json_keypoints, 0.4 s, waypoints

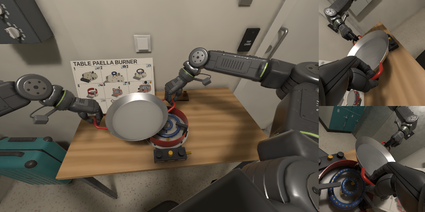R 454 -259 179, 1 0 -100, 10 100 0, 0, tips 13 37 104, 20 44 105, 4 41 105, -9 36 47, -18 35 43. L 484 57 178, 0 1 -100, 10 100 1, 0, tips 13 -35 104, 19 -43 105, 6 -40 105, -8 -36 47, -18 -35 43. Base. Head -26 46. Camera 127 -36 557, 63 -30 -72, -44 -90 0
{"right": {"points": [452.3, -259.1, 298.6, 452.6, -268.6, 178.6, 454.6, -248.7, 178.6], "thumb": [12.8, 37.0, 104.0], "index": [20.2, 44.5, 104.9], "middle": [4.4, 41.5, 104.7], "ring": [-8.9, 35.9, 46.8], "little": [-18.3, 34.9, 42.6]}, "left": {"points": [484.1, 55.1, 298.3, 485.1, 66.5, 178.5, 483.1, 46.6, 178.2], "thumb": [13.3, -34.6, 104.0], "index": [19.4, -42.7, 104.9], "middle": [6.0, -39.7, 104.6], "ring": [-8.1, -36.2, 46.5], "little": [-18.4, -35.3, 42.5]}, "base": [0.0, 0.0, 0.000], "head": [-0.450, 0.798]}

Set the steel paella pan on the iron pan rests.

{"right": {"points": [389.0, -355.9, 288.6, 386.9, -365.2, 168.6, 393.2, -346.2, 168.6], "thumb": [14.5, 49.9, 98.5], "index": [18.7, 38.7, 102.7], "middle": [4.3, 35.3, 101.4], "ring": [-9.1, 36.1, 46.6], "little": [-18.0, 34.9, 42.6]}, "left": {"points": [491.9, -53.2, 288.3, 495.4, -43.4, 168.4, 489.1, -62.4, 168.3], "thumb": [12.2, -48.5, 99.0], "index": [18.0, -36.9, 102.5], "middle": [4.3, -34.6, 101.4], "ring": [-8.2, -36.4, 46.3], "little": [-18.2, -35.3, 42.5]}, "base": [0.1, 0.1, 0.000], "head": [-0.449, 0.798]}
